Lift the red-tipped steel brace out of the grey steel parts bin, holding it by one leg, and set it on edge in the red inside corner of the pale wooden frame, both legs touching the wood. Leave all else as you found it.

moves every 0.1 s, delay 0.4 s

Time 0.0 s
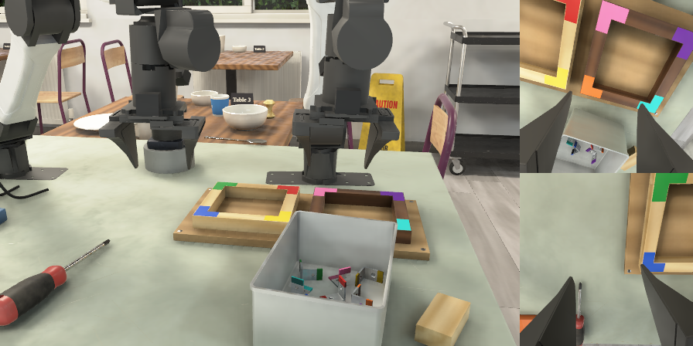C520 R463564426496600502600504495075 L528560417500600502600500495075

hold
L499500492500498500500
L497501479499496500500
L495502461499492500500
L493503446499489500500
L492503437499488500500
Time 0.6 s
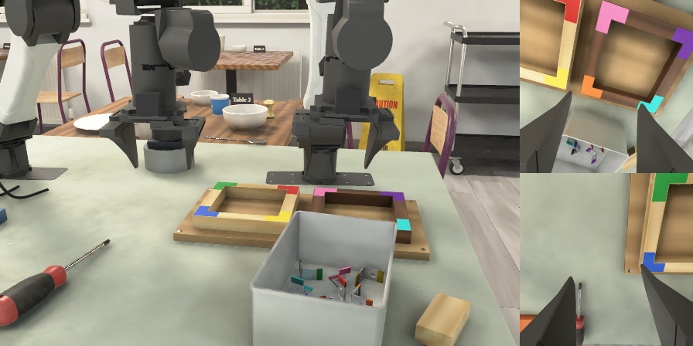C520 R463564426496600502600504495075 L528560417500600502600500495075

L491504435499487500500
L492504443499488500500
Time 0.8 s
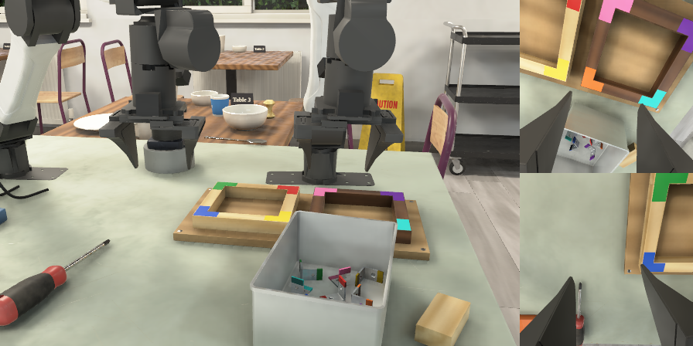C520 R463564426496600502600504495075 L527560412500600501600500498075

L493504454500491500500
L495503473500495500500
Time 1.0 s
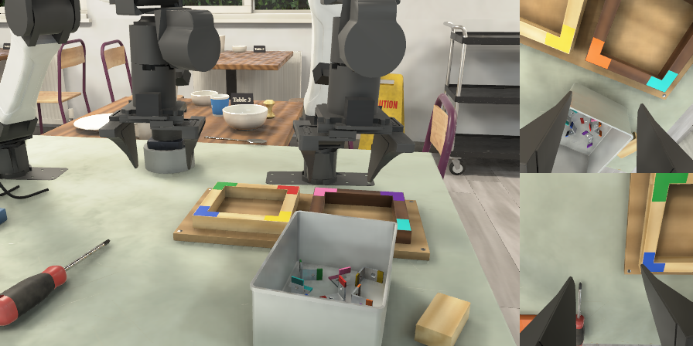C520 R463564426496600502600504495075 L526560400500600500600500506075

L497503488
hold
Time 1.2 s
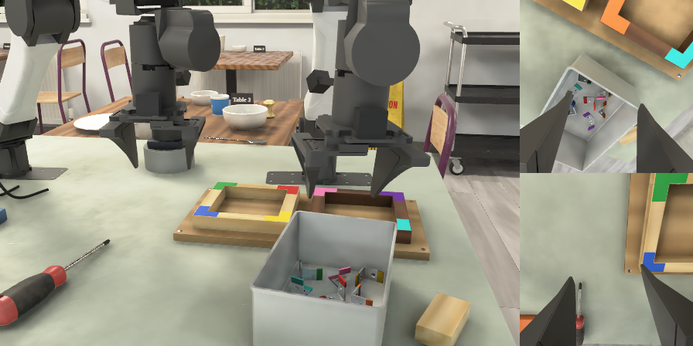C520 R463564426496600502600504495075 L525561387500600499599501515075

L500501499
hold
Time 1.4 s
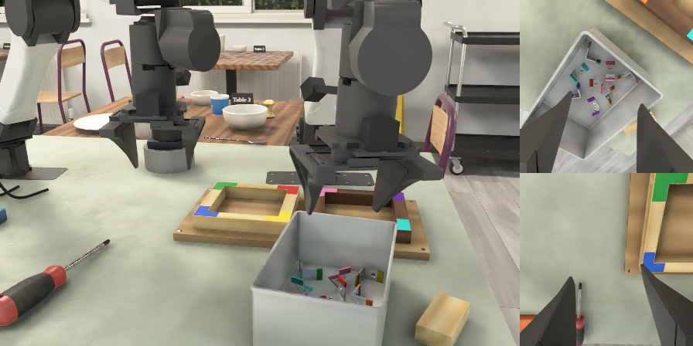C520 R463564426496600502600504495075 L524561379500600498598501521075

L499501500501500499460
R490500501 L499505499497498498460
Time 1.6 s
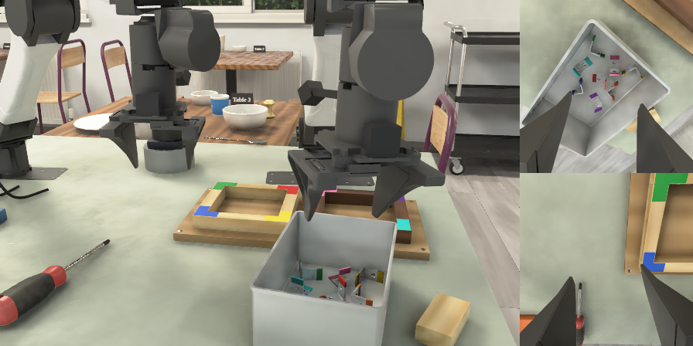C520 R463564426496600502600504495075 L524562378500600498598501521075

R474500502 L500510496492497497460
R459499504 L501518493484495494468
R450498504 L501524490477494491500
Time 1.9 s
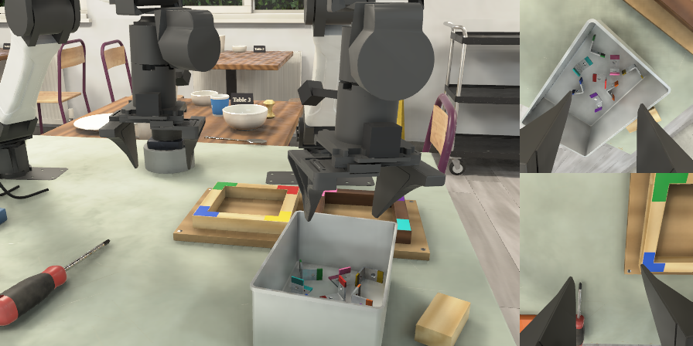C520 R463564426496600502600504495075 L524562378500600498598501521075

R449499504 L501524492476494491500
R453499505 L501520494480495492500
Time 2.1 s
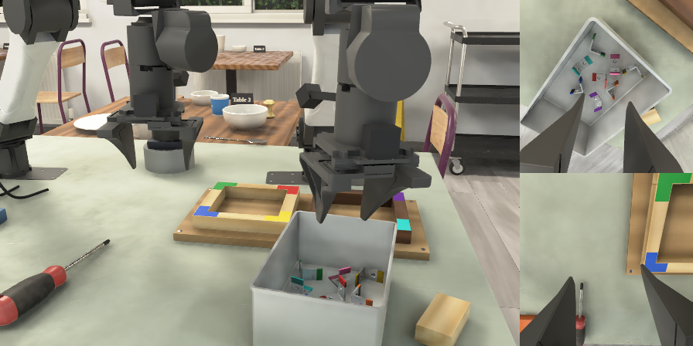C520 R460564426496600503600504495075 L524563377501600495597500523036

R467500505 L501513496487496495500
R483500503
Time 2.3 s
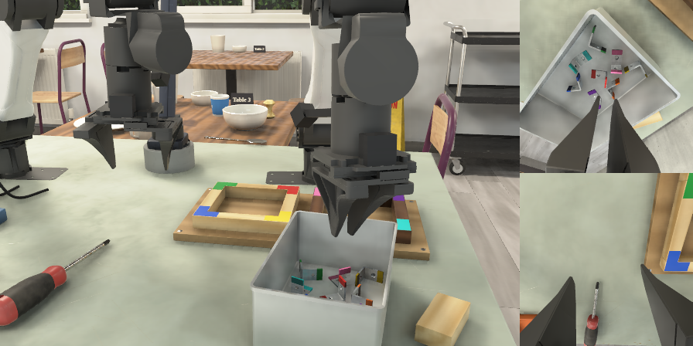C520 R452564426496600502600504495075 L524567375507598484596498526016

hold
hold
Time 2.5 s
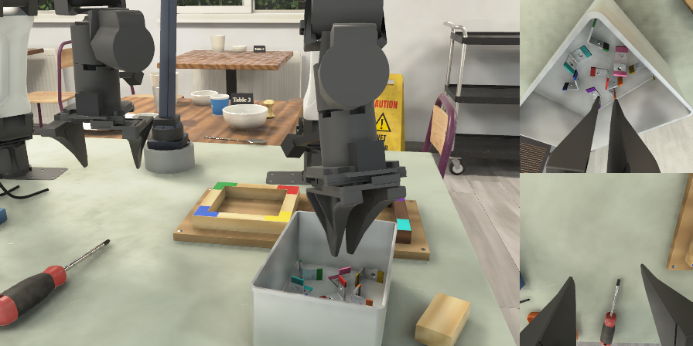C520 R442563427497600502600503495075 L524572374514594469595496530016

L500499501499500499500
R499499500 L500501500493500498500
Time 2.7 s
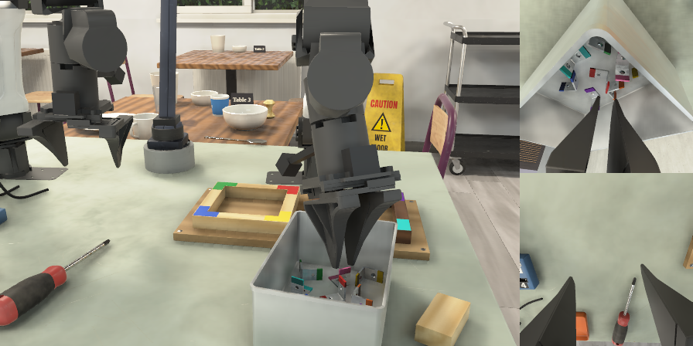C520 R436563428497600502600503495075 L525575373517591462594496533016

L501504498488499498500
L501508498488499499500
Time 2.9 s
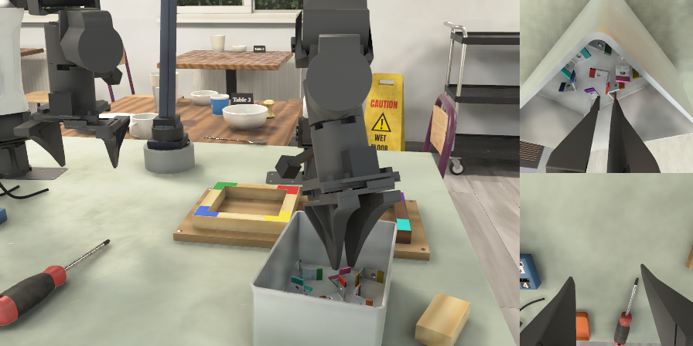C520 R436563428497600502600503495075 L525575373518591462594496533016

L501510497491499499500
L501510499
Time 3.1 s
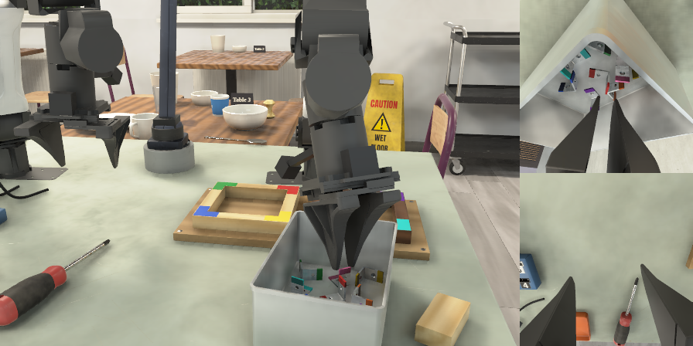C520 R435563428497600502600503495075 L525575373518590461594495533016

L500509500
L499505500499500500500
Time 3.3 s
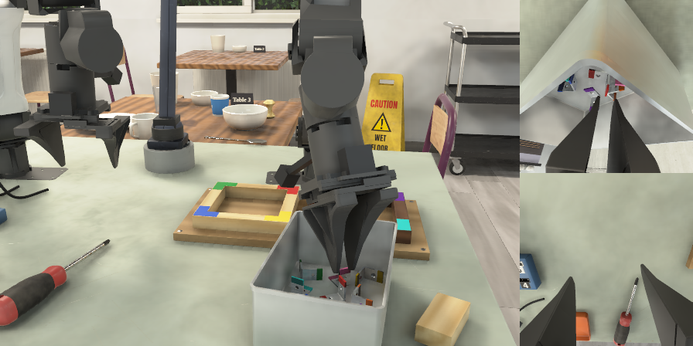C520 R435563428497600502600503495075 L525576373520586454594497534016

hold
hold
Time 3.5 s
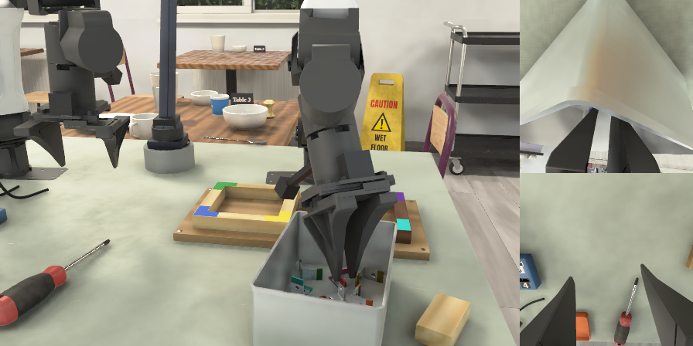C520 R436563428497600502600503495075 L525579372521584450594498535016

hold
L500502501500500500484
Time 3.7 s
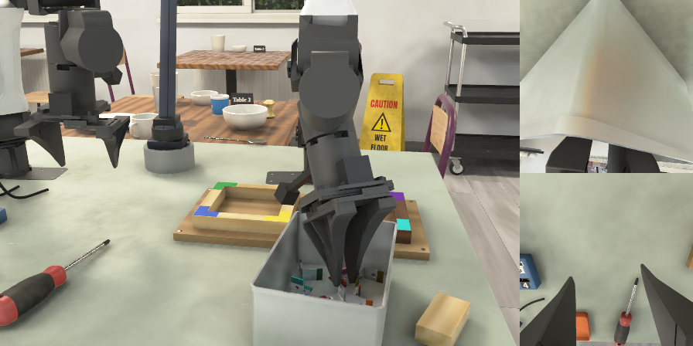C520 R436563428497600502600503495075 L525580372521583449594498535016

hold
hold
L500501501
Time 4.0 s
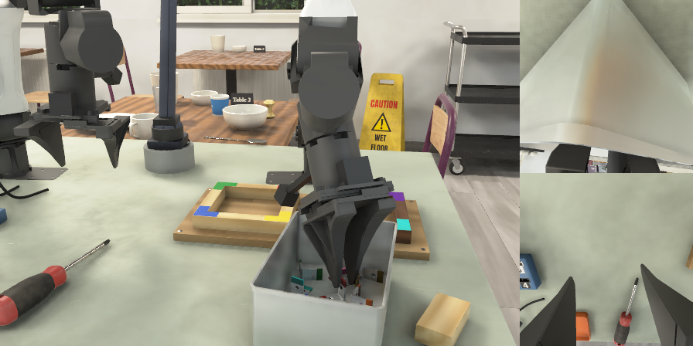C520 R436563428497600502600503495075 L525580372521583448594498535016

hold
hold
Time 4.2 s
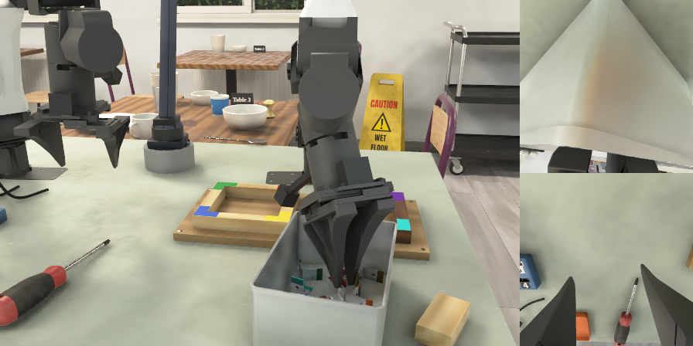C520 R435563428497600502600503495075 L525580372521583448594498535003

L499492501
L500481503
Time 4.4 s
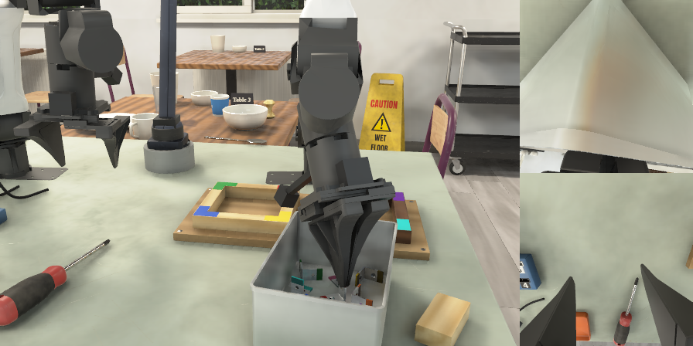C520 R436563428497600502600503495075 L525580372521583448594499535001

L499468507502501500500
L495459514504503501500
L491456527509505503500
L487460541515508504500
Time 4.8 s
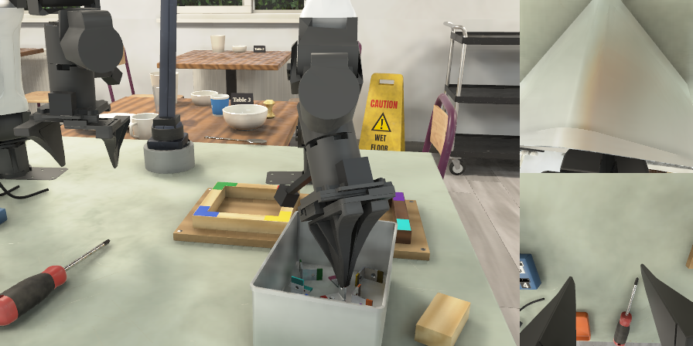C520 R436563428497600502600503495075 L525580372520583449594498535001

L484473552522512505500
L483485559529514505500
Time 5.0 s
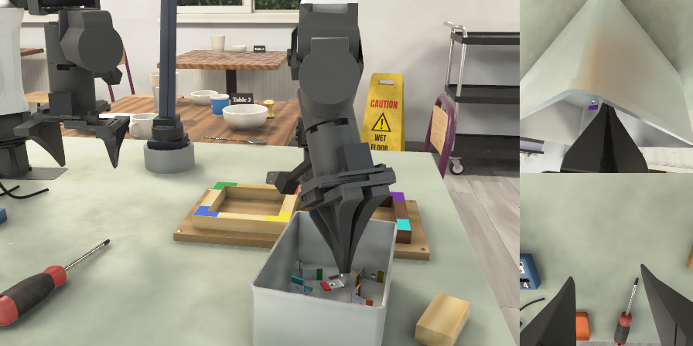C520 R435563428497600502600503495075 L525575374520584450594498534001

L482493564533516504500
L481497562534516502500
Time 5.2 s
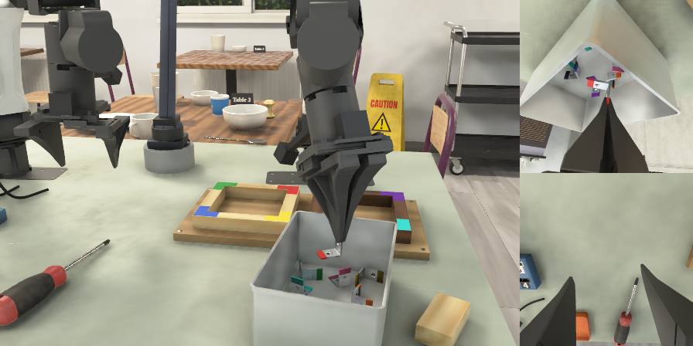C520 R436563428497600502600503495075 L523566378517587454595498531001

L482503560532516500500
L484510556529514499500
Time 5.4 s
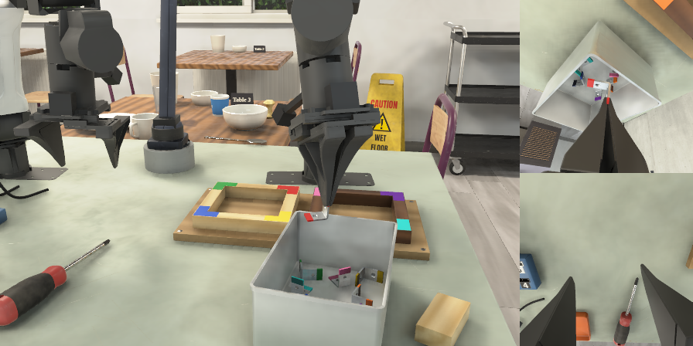C520 R435563428497600502600503495075 L520561388511593466597497524001

L486518549523511498500
L488525543519508498500
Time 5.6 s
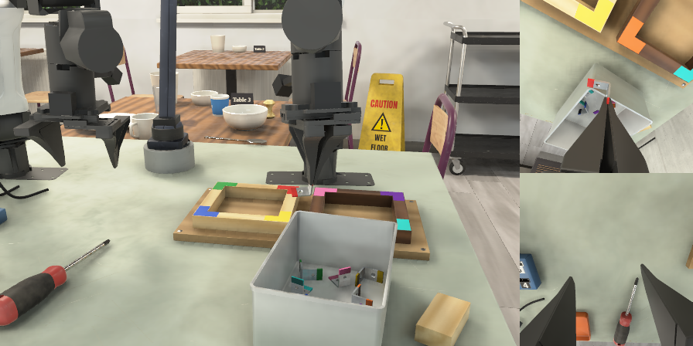C520 R436563428497600502600503495075 L516559400505599487599497513001

L490525534514506498500
L493519525510504498500
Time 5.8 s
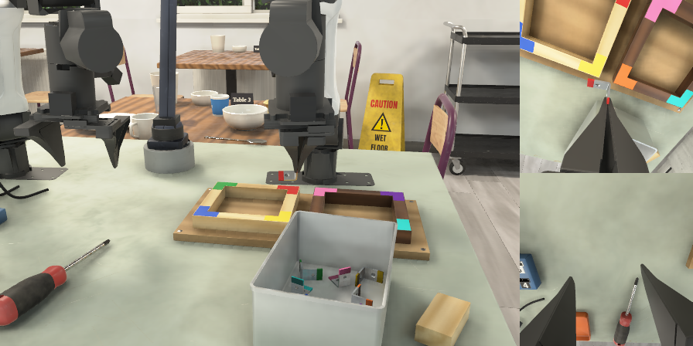C520 R435563428497600502600503495075 L512560413504599510600496501001

L496511515
hold
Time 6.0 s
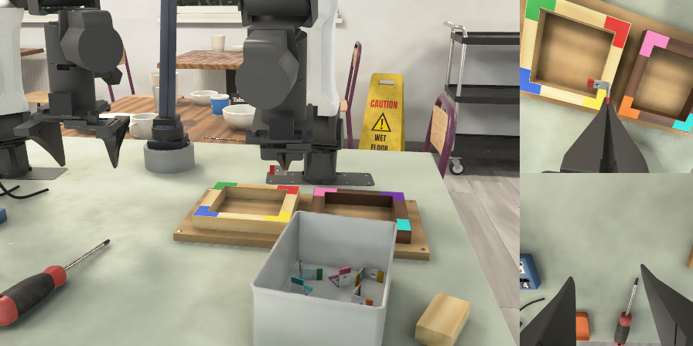C520 R435563428497600502600503495075 L509563422506597525600496492001

hold
L500501501501500500500
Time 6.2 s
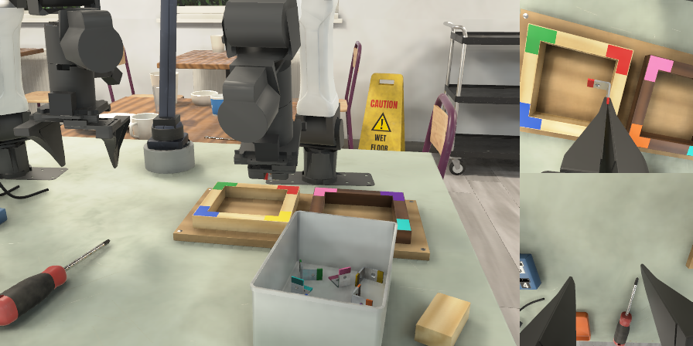C520 R436563428497600502600503495075 L507568429508593535599496487001

hold
L500506503502501501500
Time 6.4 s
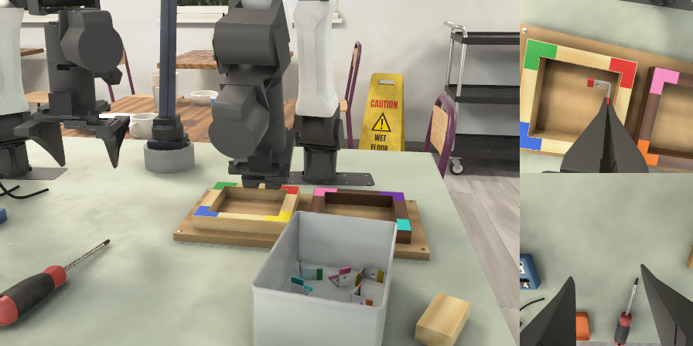C520 R436563428497600502600503495075 L506570433510592538599496485001

L501512505502502502500
L501517505
L501518503
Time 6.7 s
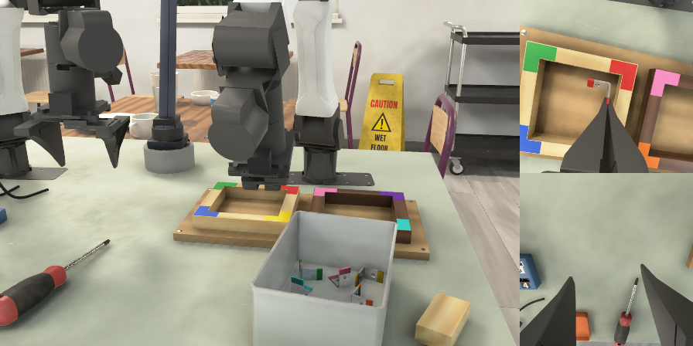C520 R435563428497600502600503495075 L506570433510592538599496485001

L501517502501500500500
L501514502501500500510
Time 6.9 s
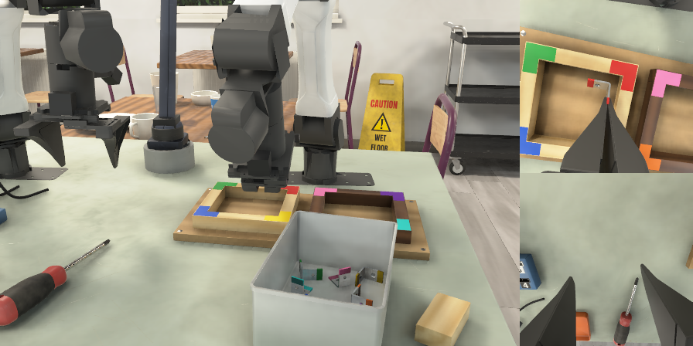C520 R435563428497600502600503495075 L506572433509592539599496485001

L501508501501500500509
hold
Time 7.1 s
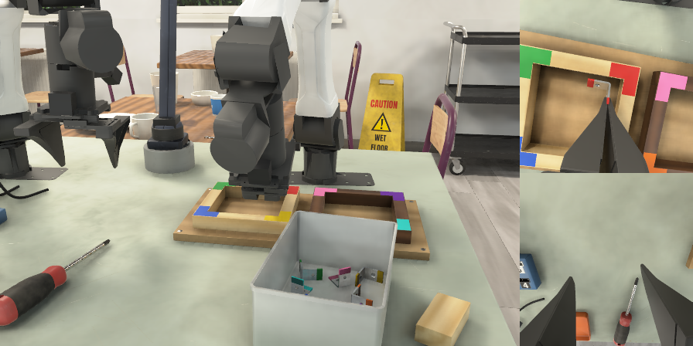C520 R435563428497600502600503495075 L507575434509591540599497484001

L500497500
L500493501500500500500
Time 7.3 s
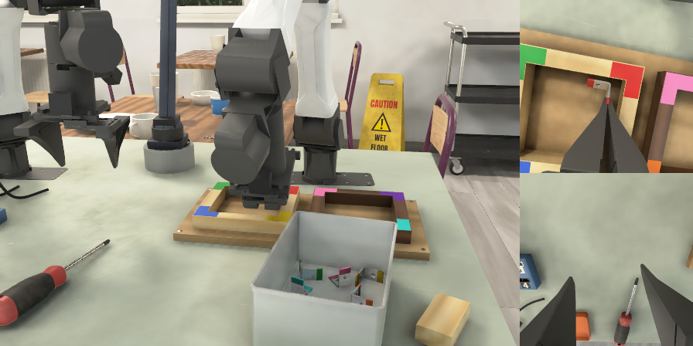C520 R435563428497600502600503495075 L507578434509591540599497483005

L499492500497500496500
L498494500493500491500
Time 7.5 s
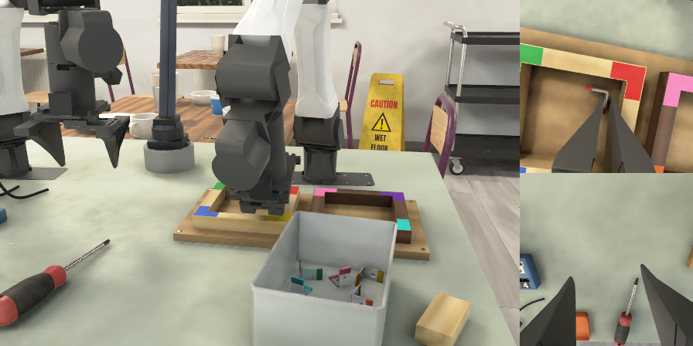C520 R435563428497600502600503495075 L507579434509591540599497484009

L496496500490502485500
L495497501489502482491
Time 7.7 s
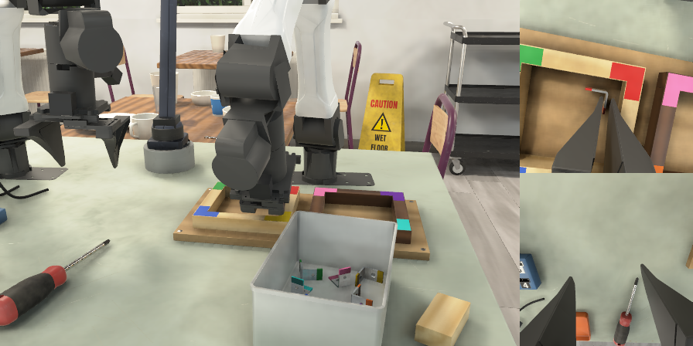C520 R435563428497600502600503495075 L507579434510591540599497483009

L495497501489502483500
L497497500491502486500
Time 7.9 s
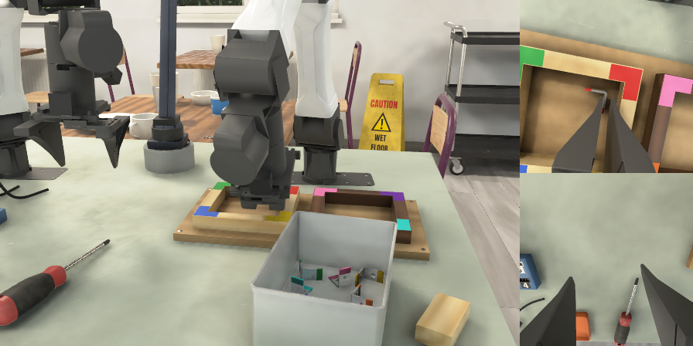C520 R435563428497600502600503495075 L507577435513591538598493484009

L498498500
L499500500498501497500
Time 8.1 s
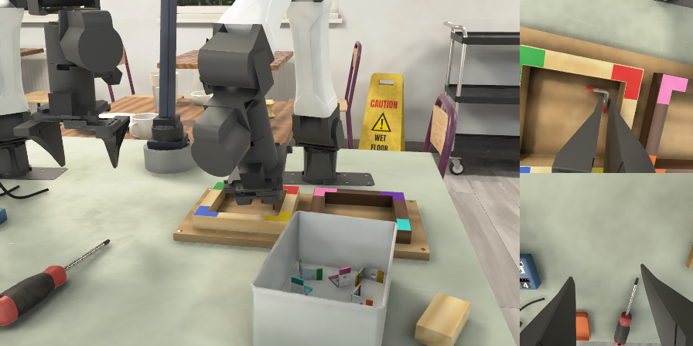C520 R435563428497600502600503495075 L506577435524592532597481483007

hold
hold
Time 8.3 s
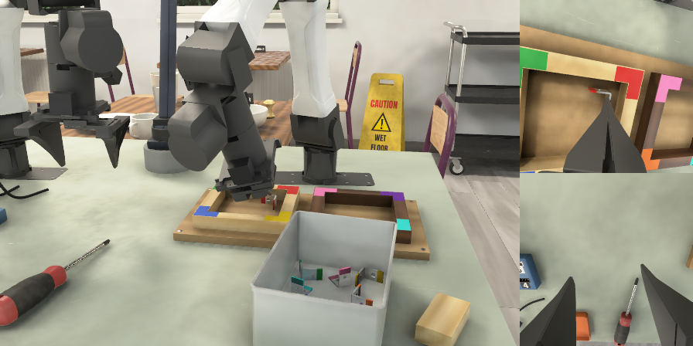C520 R435563428497600502600503495075 L505576435535590525594469484000

L500506498499500498500
L500511496498500497500
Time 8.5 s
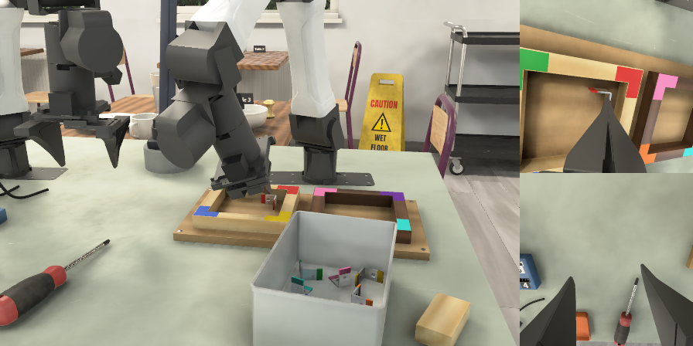C520 R435563428497600502600503495075 L505576435539589523592465484000

L504513500498500498500
L509510506
L513506511
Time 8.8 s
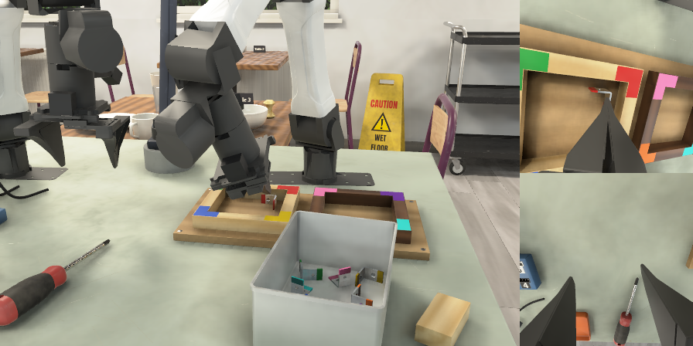C520 R435563428497600502600503495075 L505576435539589522592464483000

L515502513
L515500514
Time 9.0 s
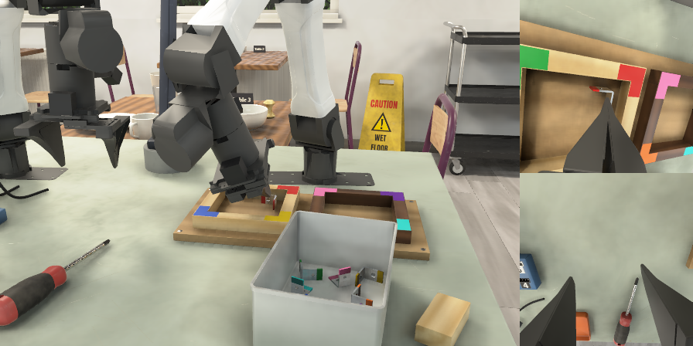C520 R435563428497600502600503495075 L505578434540589521591462484000

L514500514
L517499514
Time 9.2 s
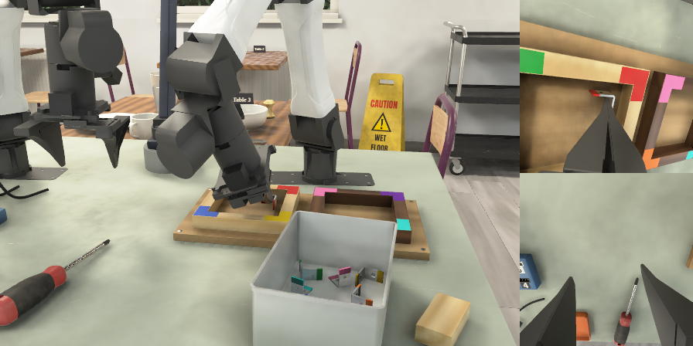C520 R435563428497600502600503495075 L506580435541589520591462484000

L520498514
L518497514
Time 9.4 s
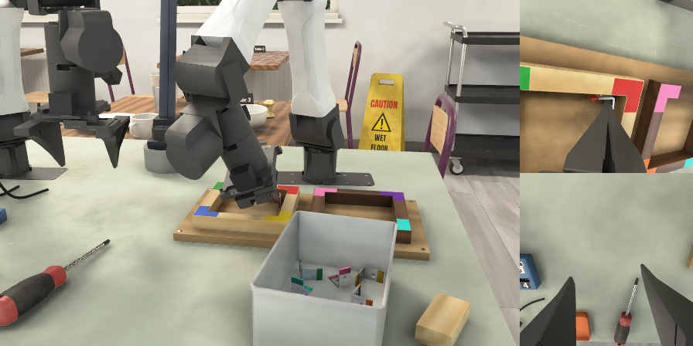C520 R435563428497600502600503495075 L509581438541589520591462484000

hold
hold
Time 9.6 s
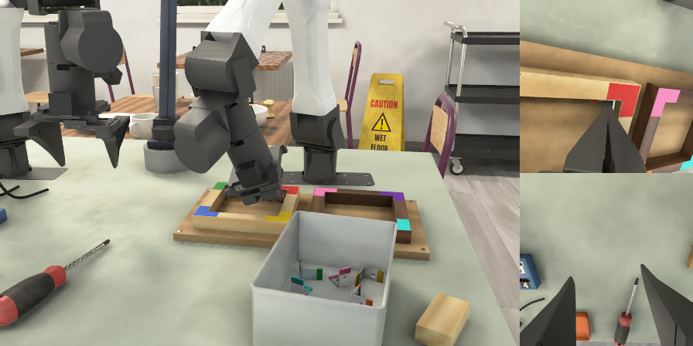C520 R435563428497600502600503495075 L510581438539591516592463486000

L506498503
L496499494
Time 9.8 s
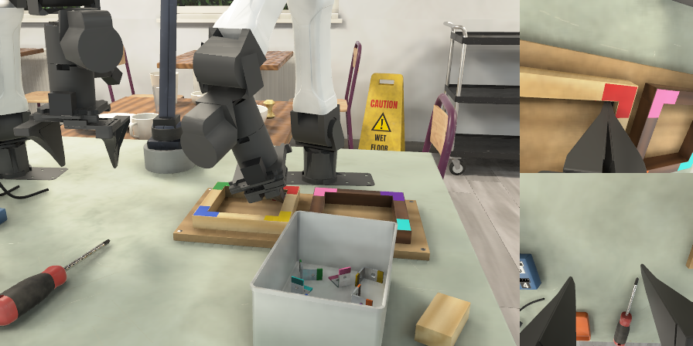C520 R435563428497600502600503495075 L511581438537592514593465487000

L492494490
L490487488500501499540
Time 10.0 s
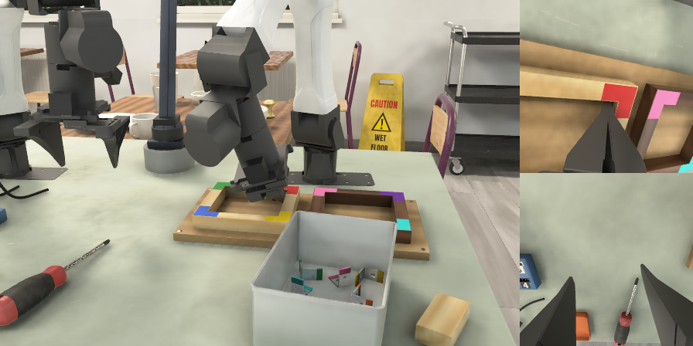C520 R435563428497600502600503495075 L511581438535592515593466488000

L491475486499501506540
L493467485501500512540
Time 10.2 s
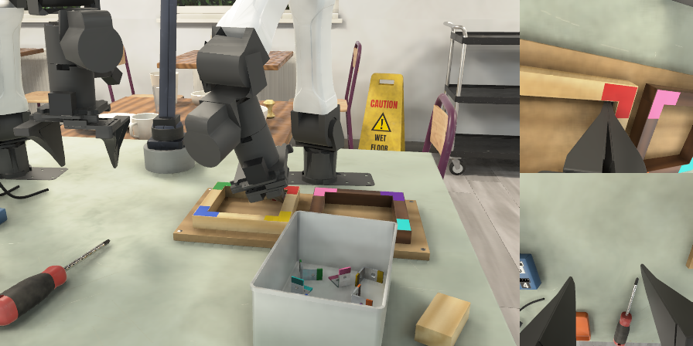C520 R435563428497600502600503495075 L511581438536592517593466487000

L493465483503500516540
L494468484503500517540
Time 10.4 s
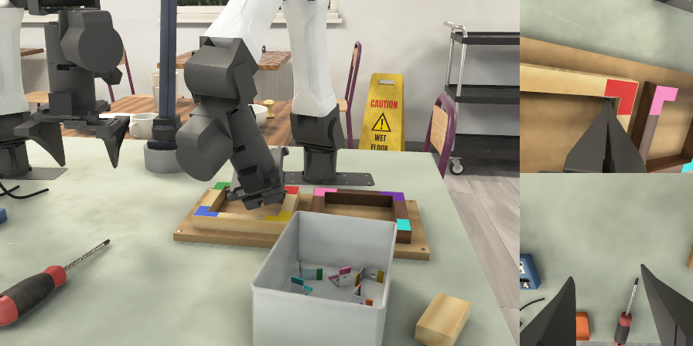C520 R436563428497600502600503495075 L510581437540589522591462485000

L497479489502500512540
L499490496501500506535
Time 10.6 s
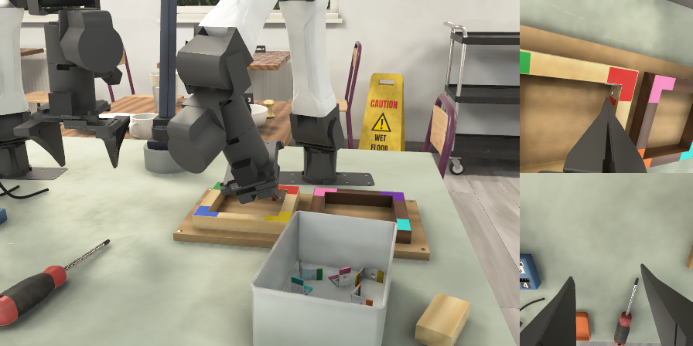C520 R435563428497600502600503495075 L508577434538590521592465484000

hold
hold
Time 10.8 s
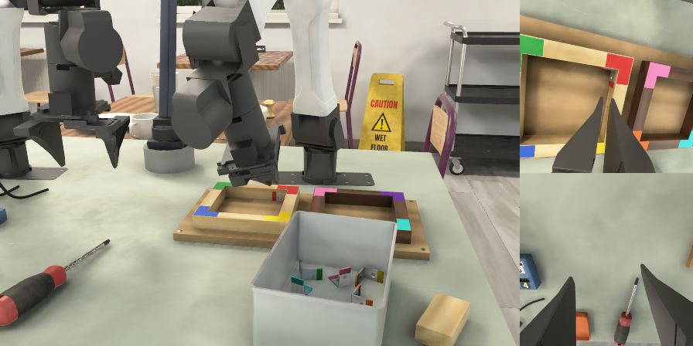C520 R435563428497600502600503495075 L506570431528593523596475484020

hold
hold
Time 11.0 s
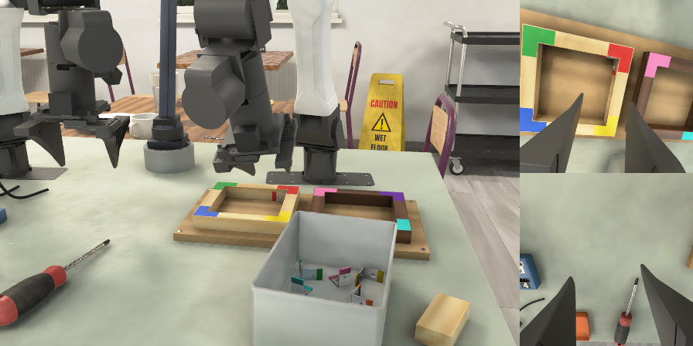C520 R436563428497600502600503495075 L506565428519595524598485484060

hold
hold
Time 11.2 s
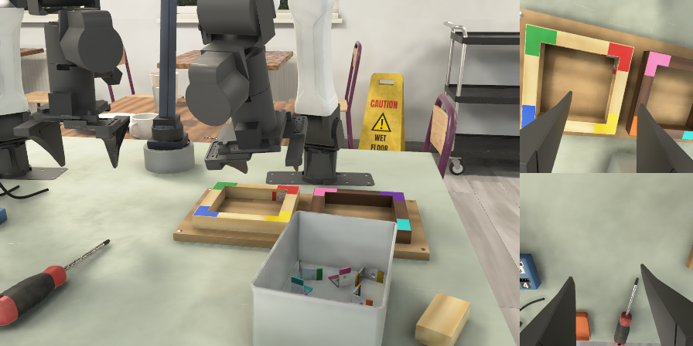C520 R435563428497600502600503495075 L506565428518595525598486484075

hold
hold
